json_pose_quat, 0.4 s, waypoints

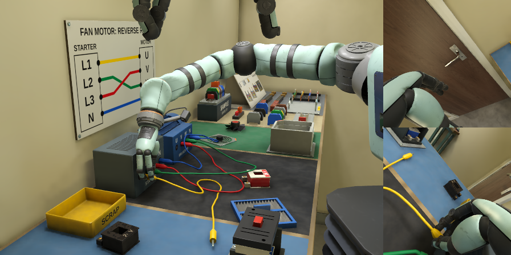R 574 -182 55, 0 0 -100, 28 96 0, 6, tips 14 27 105, 23 47 106, 5 46 105. L 467 311 392, 0 0 -100, -100 0 0, 80, tips 13 6 104, 18 -86 105, 3 -86 105. Base. Camera 488 601 391, -2 -96 -27, -100 2 -1
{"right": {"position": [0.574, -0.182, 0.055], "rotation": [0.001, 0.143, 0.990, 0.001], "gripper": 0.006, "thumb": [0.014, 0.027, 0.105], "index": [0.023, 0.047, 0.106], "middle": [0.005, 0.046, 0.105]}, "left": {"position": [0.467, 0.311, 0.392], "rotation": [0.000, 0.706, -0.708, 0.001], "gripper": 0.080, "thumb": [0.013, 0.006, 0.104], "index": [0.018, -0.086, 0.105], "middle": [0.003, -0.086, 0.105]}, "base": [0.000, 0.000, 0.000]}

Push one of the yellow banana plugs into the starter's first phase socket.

{"right": {"position": [0.569, -0.180, 0.054], "rotation": [0.000, 0.115, 0.993, 0.000], "gripper": 0.012, "thumb": [0.014, 0.025, 0.105], "index": [0.019, 0.051, 0.106], "middle": [0.005, 0.050, 0.105]}, "left": {"position": [0.468, 0.311, 0.392], "rotation": [0.000, 0.707, -0.707, -0.001], "thumb": [0.013, 0.007, 0.105], "index": [0.018, -0.086, 0.106]}}
